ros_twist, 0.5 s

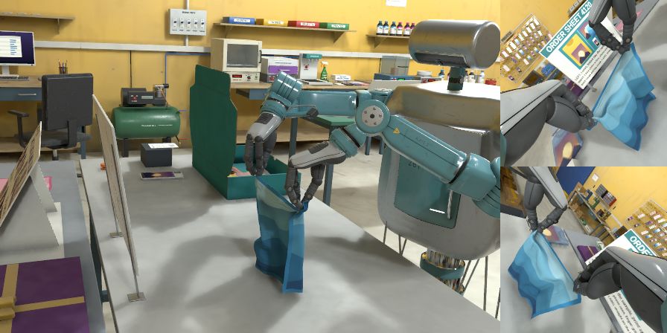R 616 -130 247, 12 5 -99, 93 34 13, 0, tips 15 38 125, 21 46 124, 4 48 126. L 632 39 228, 11 -6 -99, -86 50 -13, 0, tips 16 -36 125, 22 -49 125, 4 -47 126. Base. Camera 1287 770 568, -56 -78 -27, -82 57 5

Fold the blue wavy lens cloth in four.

right_twist: {linear: {x: -0.057, y: 0.004, z: -0.060}, angular: {x: -0.02, y: 0.05, z: 0.00}}
right_gripper: {position: 0.000}
right_thumb: {thumb_x: 0.000, thumb_y: 0.000, thumb_z: 0.000}
right_index: {index_x: 0.000, index_y: 0.000, index_z: 0.000}
right_middle: {middle_x: 0.000, middle_y: 0.000, middle_z: 0.000}
left_twist: {linear: {x: -0.056, y: 0.004, z: -0.058}, angular: {x: 0.03, y: 0.06, z: 0.00}}
left_gripper: {position: 0.000}
left_thumb: {thumb_x: 0.000, thumb_y: 0.000, thumb_z: 0.000}
left_index: {index_x: 0.000, index_y: 0.000, index_z: 0.000}
left_middle: {middle_x: 0.000, middle_y: 0.000, middle_z: 0.000}
cmd_vel: {linear: {x: 0.000, y: 0.000}, angular: {z: 0.000}}
